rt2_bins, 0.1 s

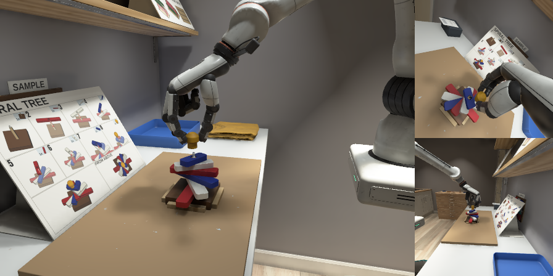R 580 304 175, 1 -1 -100, 91 41 0, 23, tips 21 43 177, 34 88 178, 8 87 178, -15 61 80, -31 59 72. Base. Camera 310 901 354, 35 -90 -28, -93 -36 0

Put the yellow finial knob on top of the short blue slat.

0 126 132 129 128 128 129 239 128 128 128 128 128 128 128 128 128 128 128 128 128 128 128 128 128 128
